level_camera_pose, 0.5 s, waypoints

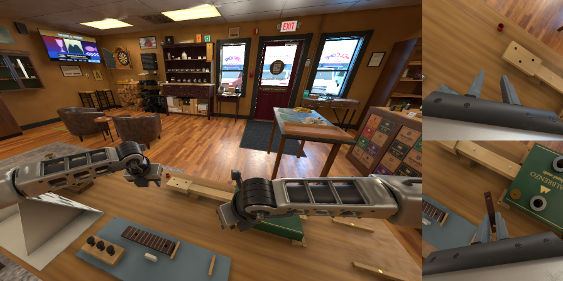R 57 413 288, -18 90 40, 92 1 40, 13. L -232 402 427, -1 91 42, 100 -1 3, 35. Base. Camera 514, 0 44 90, 100 0 0
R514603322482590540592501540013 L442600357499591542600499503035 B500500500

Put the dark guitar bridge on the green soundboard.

R551603335505590543599500486000 L442601357
